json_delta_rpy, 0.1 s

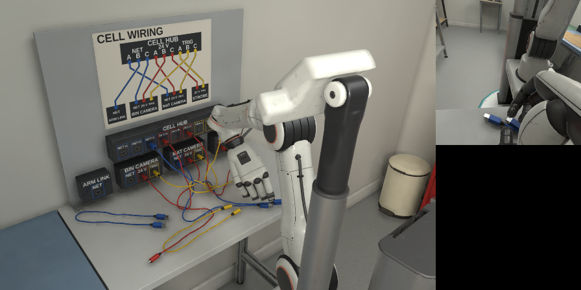R 389 -203 34, -19 -38 -91, -90 44 0, 9, tips 24 45 155, 25 88 156, 9 62 105, -14 57 94, -30 55 84. Base. Camera -317 573 772, 69 -55 -47, -62 -79 1

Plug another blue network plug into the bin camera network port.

{"arm": {"position": {"x": -5.7, "y": -6.3, "z": -5.6}, "rotation": {"roll": 0.0, "pitch": 0.0, "yaw": -0.2}}}
